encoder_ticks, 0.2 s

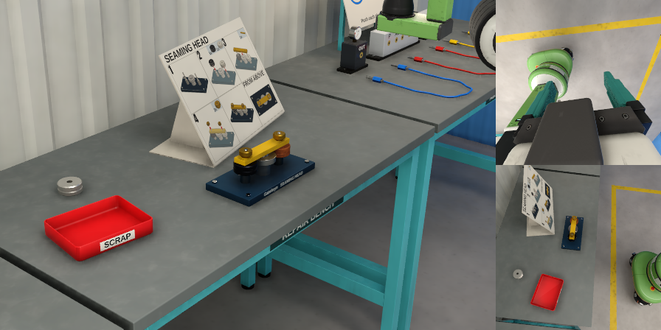R joints -25 -66 101 139 82 -115 -20, 280 -379 252, 0 0 -100, 0 -100 0, 94. Torso joints 483. Base. Camera 31 1204 797, 50 -75 -43, -83 -56 1
1765,1292,3202,3627,2982,741,1815,94,483,0,0,2048

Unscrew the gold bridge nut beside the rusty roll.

1765,1292,3202,3628,2981,741,1816,94,483,11,3,2054
